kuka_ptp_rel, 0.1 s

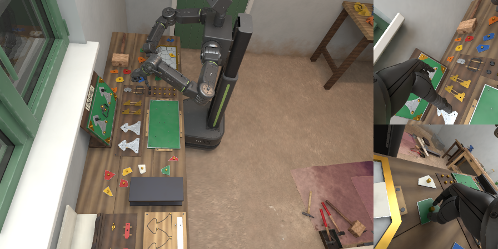R joints 82 4 -103 80 120 -59 -72, 389 124 20, 0 0 -100, -71 71 0, 10, tips 13 23 105, 13 55 105, 6 37 62, -9 33 55, -18 33 50. L joints -2 88 23 107 93 -77 -1, 449 433 248, -4 5 -100, -95 31 5, 60, tips 13 11 103, 13 -88 104, 5 -37 62, -8 -34 56, -18 -33 50. Torso joints 665. Base. Camera 205 1384 1251, -4 -58 -81, -99 -10 11

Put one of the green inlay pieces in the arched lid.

R: PTP_REL {A1 0.04, A2 0.02, A3 0.06, A4 0.07, A5 -0.02, A6 -0.04, A7 0.09}
R: GRIP(10.5)
L: PTP_REL {A1 7.23, A2 2.76, A3 -9.45, A4 -0.12, A5 2.49, A6 3.03, A7 -0.14}
L: GRIP(60.1)
